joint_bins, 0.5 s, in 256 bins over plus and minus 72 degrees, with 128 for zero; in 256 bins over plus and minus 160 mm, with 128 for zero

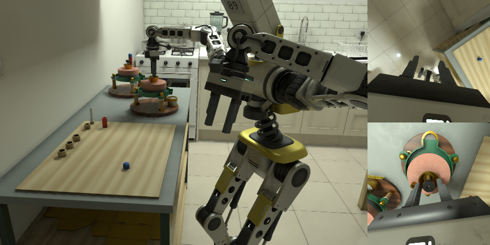R joints 51 119 -58 79 -71 91 159, 181 -667 212, 0 1 -100, 24 97 1, 40. L joints 132 65 -103 118 101 -96 -116, 397 281 294, 30 6 -95, 21 -98 0, 50. Torso joints 387. Base. Camera 797 861 575, -43 -82 -37, -89 46 2

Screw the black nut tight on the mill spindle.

136 126 127 128 123 133 41 92 128 128 128 128 128 128 128 116 127 128 128 128
